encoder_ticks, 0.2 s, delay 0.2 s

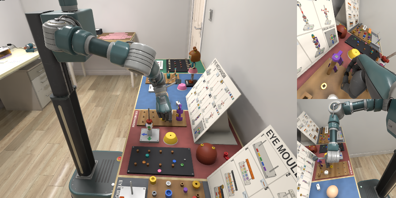R joints 80 16 -125 91 -121 88 -4, 506 -96 14, 20 2 -98, 11 -99 0, 4, tips 18 33 106, 18 60 108, 7 44 64, -10 41 57, -22 41 52. Torso joints 755. Base. Camera 473 -872 615, -8 85 -52, 100 8 -4
2958,2234,627,3085,674,3053,2005,4,18,33,106,18,60,108,7,44,64,-10,41,57,-22,41,52,755,0,0,2048

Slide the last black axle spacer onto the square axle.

3070,2323,646,3252,730,3131,1985,1,17,34,105,19,56,106,7,44,65,-10,42,58,-22,41,53,755,0,0,2048
